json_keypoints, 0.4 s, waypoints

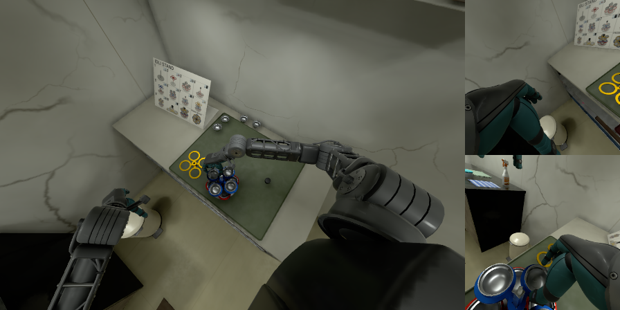R 452 -192 948, -13 26 -96, 90 44 0, 37, tips 15 9 125, 15 78 126, 6 44 70, -10 40 62. L 527 102 1107, 0 0 -100, -100 0 0, 96, tips 15 12 123, 21 -106 124, 4 -106 125, -13 -107 122. Base. Camera 201 -48 1673, 29 -35 -89, -76 -65 0
{"right": {"points": [467.2, -224.0, 1062.6, 426.0, -204.7, 948.0, 477.2, -179.8, 947.9], "thumb": [14.9, 8.9, 124.7], "index": [15.0, 77.9, 125.6], "middle": [6.3, 43.6, 69.7], "ring": [-10.2, 40.4, 62.1]}, "left": {"points": [526.6, 102.2, 1226.8, 468.6, 102.2, 1106.9, 584.6, 102.3, 1106.8], "thumb": [15.0, 12.0, 123.1], "index": [21.1, -105.6, 124.2], "middle": [4.0, -106.2, 125.3], "ring": [-12.6, -106.9, 121.5]}, "base": [0.0, 0.0, 0.000]}

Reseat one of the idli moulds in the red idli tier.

{"right": {"points": [469.4, -229.0, 1068.8, 429.3, -203.1, 956.0, 473.9, -181.4, 956.0], "thumb": [14.9, 14.9, 124.7], "index": [15.0, 70.1, 125.7], "middle": [6.3, 43.6, 74.4], "ring": [-10.2, 40.7, 66.5]}, "left": {"points": [526.6, 102.5, 1227.3, 468.6, 102.5, 1107.3, 584.6, 102.5, 1107.3]}, "base": [-0.6, -0.1, 0.000]}
